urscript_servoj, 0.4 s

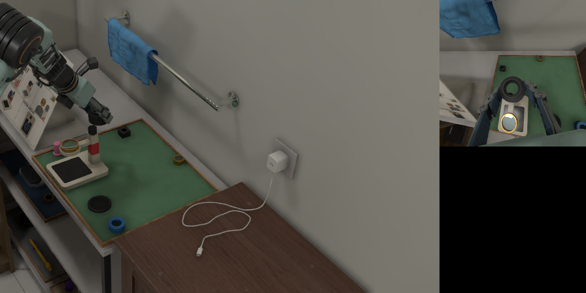R joints 20 32 53 118 94 -28 81, 572 206 951, 56 14 -82, 25 -97 0, 57. Torso joints 327. Base. Camera -187 -983 1933, 58 54 -61, 73 -68 9
servoj([0.3505, 0.5614, 0.9264, 2.0532, 1.6344, -0.4966, 1.4190])
rq_move(149)
set_torso([0.327])
set_base([0.000, 0.000, 0.0000])

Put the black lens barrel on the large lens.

servoj([0.2829, 0.5274, 0.9392, 2.2448, 1.3778, -0.5236, 1.7831])
rq_move(167)
set_base([0.000, 0.000, -0.0001])
